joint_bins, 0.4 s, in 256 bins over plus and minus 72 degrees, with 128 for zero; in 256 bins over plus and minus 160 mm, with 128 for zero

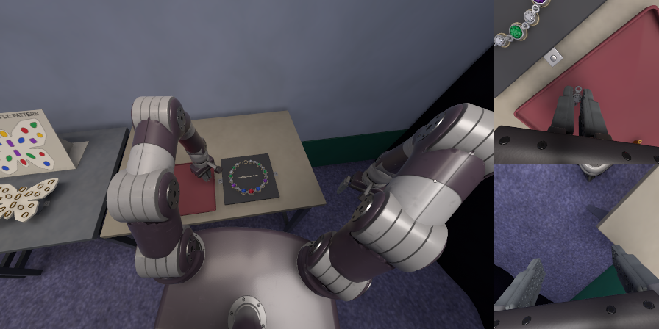R joints 37 18 27 110 0 26 -12, 326 -391 138, 0 0 -100, 43 91 0, 94. L joints 5 26 39 95 -2 20 50, 411 223 60, -1 1 -100, -81 59 2, 13. Torso joints 746. Base. Camera 13 4 790, 55 4 -83, 7 -100 0

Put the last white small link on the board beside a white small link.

128 128 128 128 128 128 128 255 113 139 121 113 128 138 69 25 128 128 128 128
